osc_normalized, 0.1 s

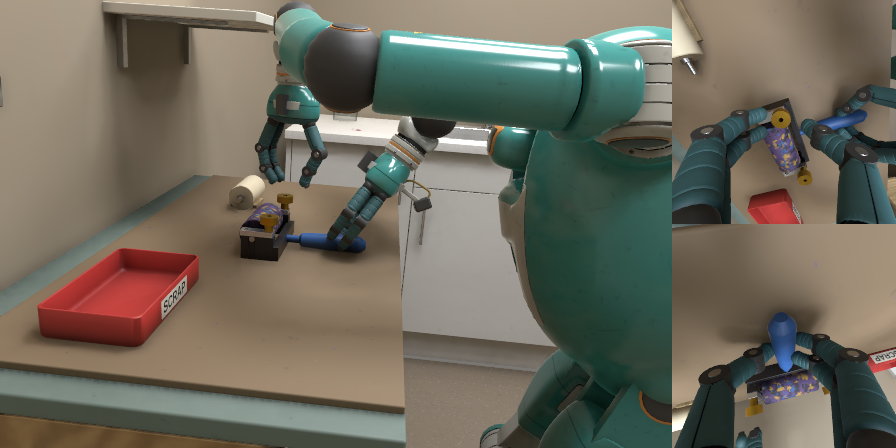R 400 91 34, 51 23 -83, -10 97 21, 18, tips 0 -18 145, 12 19 147, -12 15 145. L 502 35 109, 0 1 -100, -96 27 1, 37, tips 0 28 146, 12 -27 147, -12 -26 147. Base. Camera 254 934 309, 17 -94 -29, -98 -20 7

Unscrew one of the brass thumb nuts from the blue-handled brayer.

[0.000, 0.000, 0.000, 0.000, 0.000, 0.000, 0.95, 0.000, 0.000, 0.000, 0.000, 0.000, 0.000, 0.000, 0.000, 0.000, 0.001, 0.008, -0.007, 0.001, 0.000, -0.069, 0.41, 0.000, 0.000, 0.000, 0.000, 0.000, 0.000, 0.000, 0.000, 0.000, 0.000, 0.000, 0.000]
